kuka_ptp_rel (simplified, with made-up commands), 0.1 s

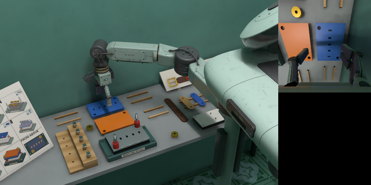R joints -6 101 -92 61 -80 93 -31, 751 386 857, 0 0 -100, 99 13 0, 95. Torso joints 593. Base. Camera -557 571 1774, 80 -21 -57, -29 -96 -5

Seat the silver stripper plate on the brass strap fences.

PTP_REL {A1 2.05, A2 1.42, A3 1.33, A4 4.99, A5 1.23, A6 0.53, A7 3.23}
GRIP(58.8)
